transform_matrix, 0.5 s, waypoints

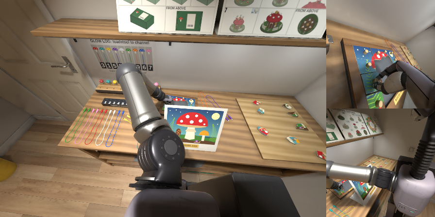R 70 -621 36, -1 -1 -100, -93 -36 1, 2, tips 12 30 105, 13 50 106, 6 38 54, -8 36 48. Base. Head -85 52. Camera 56 -78 682, 5 -61 -79, -100 -9 0
matrix: 0.364 -0.931 -0.007 0.070 -0.931 -0.364 -0.010 -0.621 0.006 0.010 -1.000 0.036; gripper: 0.002; thumb: 0.012 0.030 0.105; index: 0.013 0.050 0.106; middle: 0.006 0.038 0.054; ring: -0.008 0.036 0.048
base: 0.000 0.000 0.000
head: -1.484 0.909

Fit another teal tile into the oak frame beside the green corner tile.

matrix: 0.364 -0.931 -0.007 0.070 -0.931 -0.364 -0.010 -0.621 0.006 0.010 -1.000 0.034; gripper: 0.011; thumb: 0.012 0.023 0.105; index: 0.012 0.055 0.106; middle: 0.006 0.038 0.057; ring: -0.008 0.035 0.051
